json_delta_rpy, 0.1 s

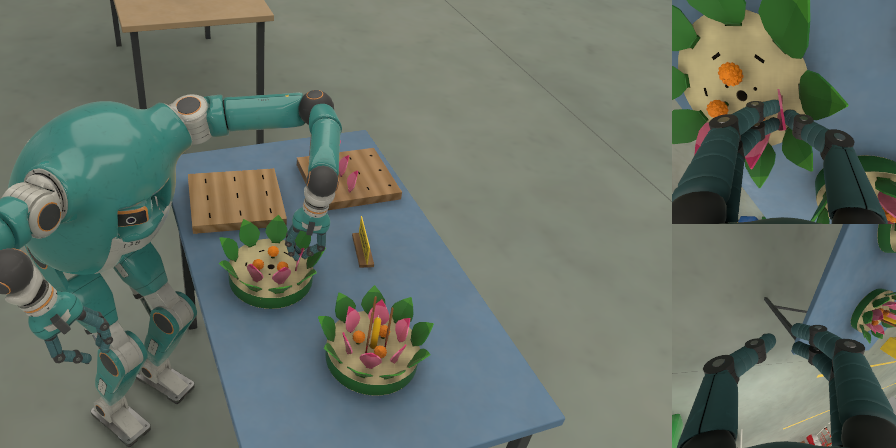R 462 -402 1011, 27 30 -91, 22 90 37, 17, tips 0 -18 146, 12 16 146, -12 17 146. L 504 183 857, -14 -7 -99, 84 52 -16, 1, tips 0 7 144, 12 -11 146, -12 -11 147. Base. Camera 1225 -843 2024, -40 65 -65, 81 58 8

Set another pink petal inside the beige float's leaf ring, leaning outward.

{"left": {"position": {"x": 0.0, "y": -0.7, "z": -1.5}, "thumb": {"thumb_x": 0.0, "thumb_y": 4.1, "thumb_z": 2.0}, "index": {"index_x": 0.0, "index_y": -4.7, "index_z": 1.7}, "middle": {"middle_x": 0.0, "middle_y": -3.0, "middle_z": 1.0}}}
